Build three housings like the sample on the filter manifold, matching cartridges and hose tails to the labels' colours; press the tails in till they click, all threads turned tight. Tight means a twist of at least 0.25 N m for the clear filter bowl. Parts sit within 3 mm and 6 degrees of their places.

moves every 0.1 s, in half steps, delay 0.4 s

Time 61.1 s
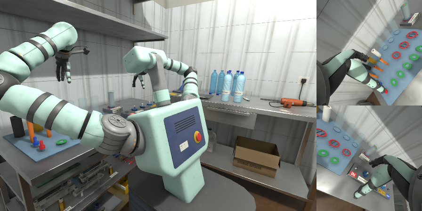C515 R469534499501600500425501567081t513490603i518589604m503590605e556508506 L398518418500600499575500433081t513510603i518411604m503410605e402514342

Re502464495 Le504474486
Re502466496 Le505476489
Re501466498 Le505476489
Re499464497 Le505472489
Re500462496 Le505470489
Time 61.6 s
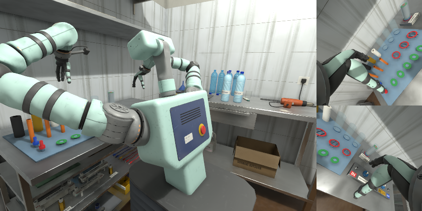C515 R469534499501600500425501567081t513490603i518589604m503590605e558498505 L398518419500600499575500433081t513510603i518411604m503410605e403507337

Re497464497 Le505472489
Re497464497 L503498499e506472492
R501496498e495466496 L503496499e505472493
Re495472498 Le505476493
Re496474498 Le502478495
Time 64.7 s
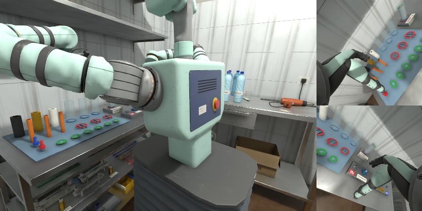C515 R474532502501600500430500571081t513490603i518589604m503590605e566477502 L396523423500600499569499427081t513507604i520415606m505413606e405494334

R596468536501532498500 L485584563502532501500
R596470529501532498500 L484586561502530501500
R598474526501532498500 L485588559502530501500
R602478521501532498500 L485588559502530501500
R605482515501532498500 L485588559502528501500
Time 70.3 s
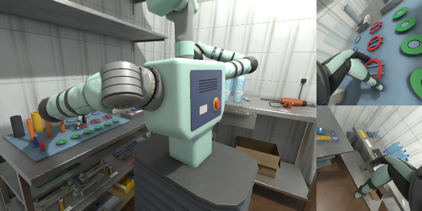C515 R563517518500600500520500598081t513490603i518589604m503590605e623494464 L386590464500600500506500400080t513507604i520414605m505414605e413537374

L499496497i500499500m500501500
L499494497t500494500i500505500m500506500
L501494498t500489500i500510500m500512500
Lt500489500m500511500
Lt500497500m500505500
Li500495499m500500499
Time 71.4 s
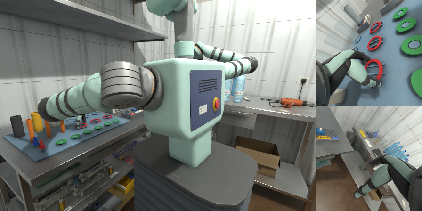C515 R563517518500600500520500598081t513490603i518589604m503590605e623494464 L386590464500600500506500400064t513499605i520421606m505424605e413537374

L501464498t500494499i500507500m500504499
L502450496t500493499m500504500
L499428497t501492499m500504500
L501410498t501491499i499505500m500504500
L502400496t501494500i499504500m500502500
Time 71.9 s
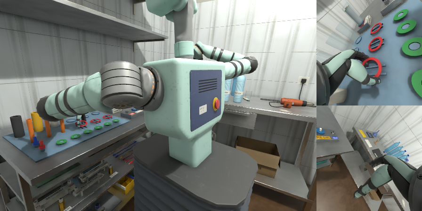C515 R563517518500600500520500598081t513490603i518589604m503590605e623494464 L386587464500600500506500400054t513491605i520421606m505429605e412535373

L502398496t500496500i499503500m500501500
L501396498t500497500i500502500
L501398498t500497500i500501500m501500500
L501414498t500498500
L500434496
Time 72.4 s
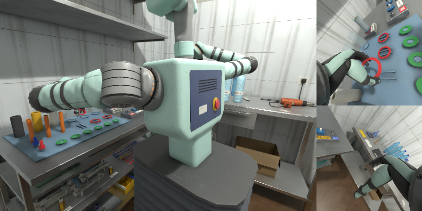C515 R563517518500600500520500598081t513490603i518589604m503590605e623494464 L386565464500600500506500400052t513492604i520423605m505431605e408524371

L500462496t500498500i500501500
Lm499500500
Lt501499500
hold
hold
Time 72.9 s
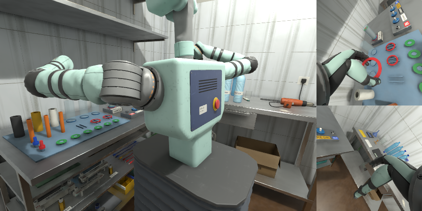C515 R563517518500600500520500598081t513490603i518589604m503590605e623494464 L386543464500600500506500400054t513493605i520423605m506430605e407513373

hold
Lt500499500 B501498500
B503492501
B507482503
B511473504
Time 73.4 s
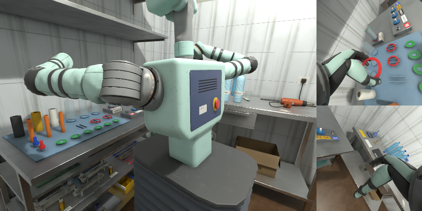C515 R563517518500600500520500598081t513490603i518589604m503590605e623494464 L386543464500600500506500400054t514493605i520423605m505430605e407513373

B514465505
B517457507
B520450508
Lt499498500 B521446508
B523442509
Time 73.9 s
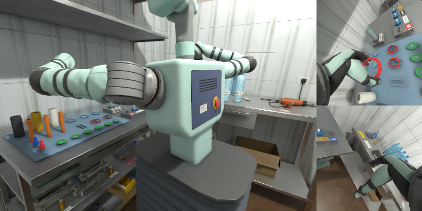C515 R564517527500600501519499598081t513490603i518589604m503590605e626494476 L388543471500600500507500400055t514493605i520423605m505430605e411514383

B524439510
B525438510
Li500500501 B525438509
Lt501499500 B524439509
B523442509
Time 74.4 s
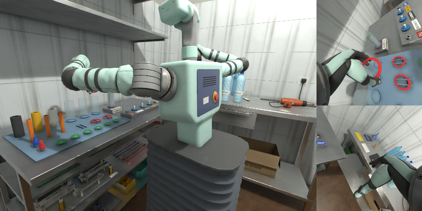C515 R570517558500600500516500599081t513490603i518589604m503590605e634494510 L396543497500600500510500400054t513493604i520423605m505430605e422513410

Lt501494500i500503500m500502500 B521447508
L499496493t501490500i499505500m500504500 B519452507
Lt500489500i499505500 B516459506
Lt500491500 B513467505
Lt500494500i500503500 B510475504
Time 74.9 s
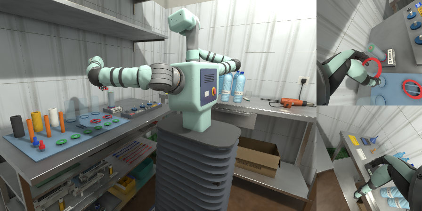C515 R576518594500600500513500599081t513490603i518589604m503590605e641494547 L404543526500600500513500401055t513493604i520422606m505430605e433513438

Lt500496500i500502500m500501500 B507484503
Lt500497500i500501500 B503493501
Lt500498500m501500500
Li500501500
Lt500498500
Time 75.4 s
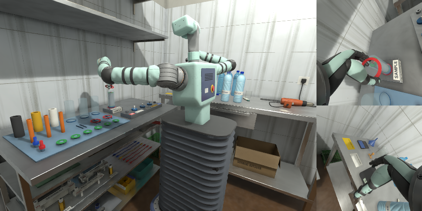C515 R578518614500600500511500599081t513490603i518589604m503590605e644494566 L408543543500600500515500401052t513492605i520423605m505432605e438513453

hold
Lm500501500
hold
hold
hold
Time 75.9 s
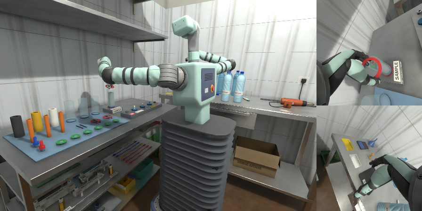C515 R578517614500600500511500599081t513490603i518589604m503590605e644494566 L408543543500600500515500401053t513493605i520423605m506431605e438513454

L520502494
L544508495500498500500
L566514494500496500500
L580522492500496500500
L587536490
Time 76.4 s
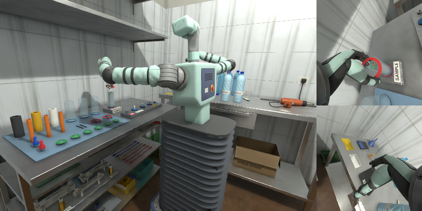C515 R578517614500600500511500599081t513490603i518589604m503590605e644494566 L408543543500600500515500401053t513493605i520423605m506431605e438514453

L587548490501496498500
L584554493501496498500
L582556492501496498500
L580556492
L578558493498498499500
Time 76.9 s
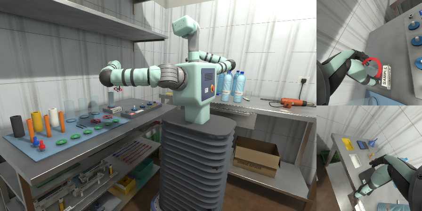C515 R579517614500600500511500599081t513490603i518589604m503590605e644494566 L428550542499600500518500402053t513493605i520423605m506431605e436518446

L569560493498498499500
L553558495500498500500
L530548496
L512536497
L503518497
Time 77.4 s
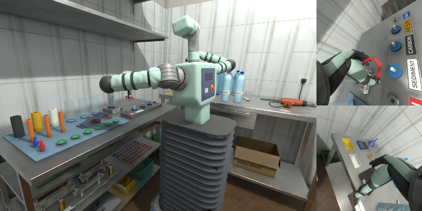C515 R578517614500600500511500599081t513490603i518589604m503590605e644494566 L450567541500600500522500402053t513493605i520423605m506431605e438527446

L502504496
hold
hold
L499500497496500494500
L498504499491500490500
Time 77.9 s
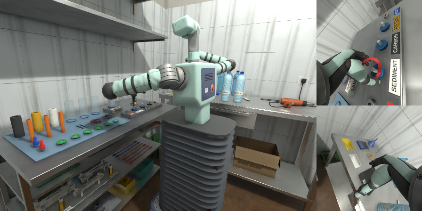C515 R578517614500600500511500599081t513490603i518589604m503590605e644494566 L456577540500600500523500403053t513493605i520423605m506431605e440533446

L497508501490498487500
L498508499490500487500
L498506499489500484500
L498506499489500484500
L498506499490500487500
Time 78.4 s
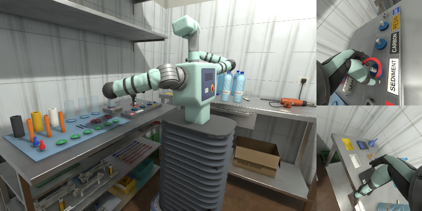C515 R578517614500600500511500599081t513490603i518589604m503590605e644494566 L456579540506600495523493403053t513493605i520423605m506431605e440532448

L499504497493500490500
L501502498496500494500t501497500
L502502496t500497499
Lt500496499i500502500
hold
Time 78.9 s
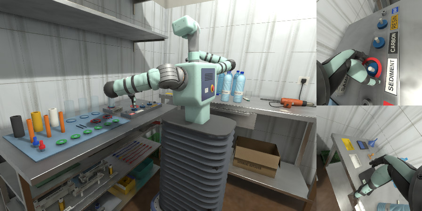C515 R579517615500600500511500599081t513490603i518589604m503590605e644494566 L455581541519597486521482404054t513493605i520423605m506430605e440532451

Lt500498500i500501500
L500504496500500496500
L500506496500500491500
L498508495499500488500t500499500m500501500
L499506493499500487500
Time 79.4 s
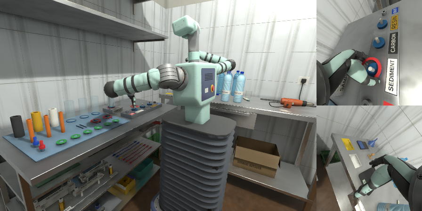C515 R579517614500600500511500599081t513490603i518589604m503590605e644494566 L456581541520597486521481404053t513492604i520423605m506430605e440532451

L501508494501500487500
L501508494500500489500
L501508494501500494500
L502512495
L504512495m499502501
